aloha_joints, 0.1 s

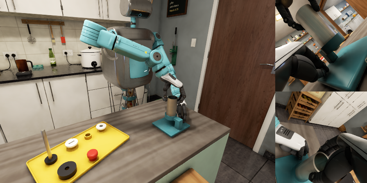R joints 104 44 -117 103 63 -40 48, 538 -170 152, 0 -1 -100, 90 45 -1, 44, tips 14 16 124, 24 75 126, 6 75 125. L joints 41 1 -58 58 14 -4 17, 570 -118 26, 44 -44 -78, -55 55 -62, 0, tips 13 -48 122, 22 -51 126, 4 -51 126. Torso joints 347. Base. Camera 868 -727 437, -67 64 -36, 69 73 1
[0.714, 0.015, -1.014, 1.009, 0.237, -0.070, 0.301, 0.00, 0.013, -0.048, 0.122, 0.022, -0.051, 0.126, 0.004, -0.051, 0.126, 1.818, 0.770, -2.037, 1.801, 1.096, -0.693, 0.845, 0.46, 0.014, 0.016, 0.124, 0.024, 0.075, 0.126, 0.006, 0.075, 0.125, 0.347, 0.000, 0.000, 0.000]

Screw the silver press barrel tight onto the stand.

[0.719, 0.011, -1.022, 0.984, 0.242, -0.062, 0.304, 0.00, 0.016, -0.047, 0.123, 0.021, -0.043, 0.123, 0.004, -0.046, 0.124, 1.765, 0.717, -1.965, 1.852, 0.882, -0.984, 1.350, 0.30, 0.016, 0.026, 0.123, 0.024, 0.070, 0.125, 0.006, 0.070, 0.124, 0.347, 0.000, 0.000, 0.000]
